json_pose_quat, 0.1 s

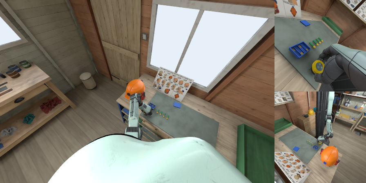R 396 -382 57, 0 0 -100, -86 -51 0, 47, tips 17 23 148, 31 89 150, 8 88 150, -14 51 67. Base. Head -36 52. Camera 91 -44 981, 50 -36 -78, -59 -81 0
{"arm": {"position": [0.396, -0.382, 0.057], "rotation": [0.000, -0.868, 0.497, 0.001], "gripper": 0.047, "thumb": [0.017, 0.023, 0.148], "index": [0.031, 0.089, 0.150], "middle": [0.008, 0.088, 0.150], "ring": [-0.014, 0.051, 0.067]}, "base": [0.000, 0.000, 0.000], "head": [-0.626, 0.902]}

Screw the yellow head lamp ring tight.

{"arm": {"position": [0.396, -0.383, 0.058], "rotation": [0.000, -0.866, 0.499, 0.001], "gripper": 0.046, "thumb": [0.017, 0.022, 0.148], "index": [0.031, 0.090, 0.150], "middle": [0.008, 0.089, 0.150], "ring": [-0.013, 0.051, 0.067]}, "head": [-0.623, 0.902]}
